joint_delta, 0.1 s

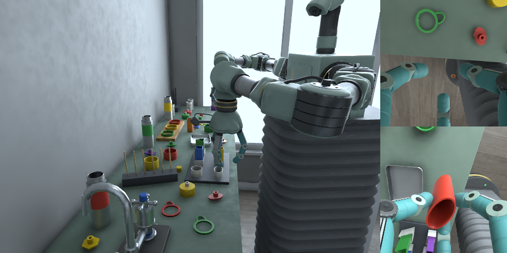R joints 107 90 -100 120 -127 119 18, 327 -472 211, 0 -1 -100, -88 47 0, 30, tips 0 -24 146, 19 11 146, -19 11 146. L joints 91 54 -84 121 -126 117 -37, 418 249 211, 0 0 -100, 42 -91 0, 46, tips 0 31 146, 27 -16 146, -27 -16 146. Torso joints 410. Base. Camera 540 962 546, -3 -95 -31, -100 3 -2

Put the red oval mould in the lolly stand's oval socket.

R506425480573548450651485t500507498i493495497m507495497 L499501500500499499501499t500499500i500500500m500500500 T501 B500500500
